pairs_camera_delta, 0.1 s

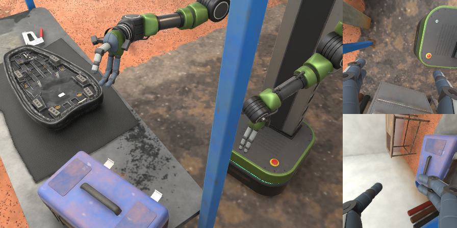R -209 -113 919, -31 91 -28, 14 33 93, 69, tips 0 -43 145, 12 43 146, -12 43 146. L 334 95 1262, 1 67 74, 66 -56 50, 126, tips 0 75 145, 12 -74 147, -12 -74 147. Camera 1679, 0 -67 -74

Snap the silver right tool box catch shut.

R: position x=+0 y=+19 z=+21 grip=+1 thumb thumb_x=+0 thumb_y=+0 thumb_z=+0 index index_x=+0 index_y=+1 index_z=+0 middle middle_x=+0 middle_y=+1 middle_z=+0 | L: position x=+0 y=+19 z=+22
